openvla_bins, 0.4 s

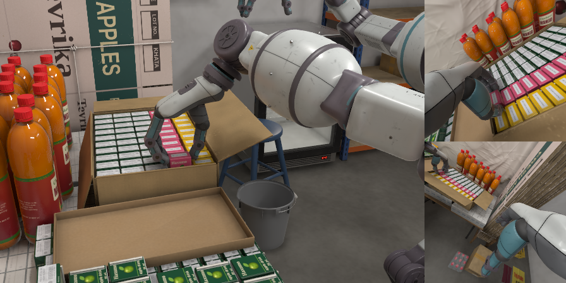R 170 -408 1384, 0 91 41, -96 11 -24, 119, tips 21 -14 152, 30 130 154, 6 130 155. L -69 23 925, -4 91 41, 97 -7 24, 42, tips 21 -27 153, 34 -90 154, 9 -90 154. Base. Camera 622, 0 -91 -41

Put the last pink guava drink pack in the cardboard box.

128 128 128 128 128 128 255 128 128 128 128 128 128 128 128 128 128 128 128 128 128 128 98 128 136 129 129 123 129 128 123 129 128 128 128
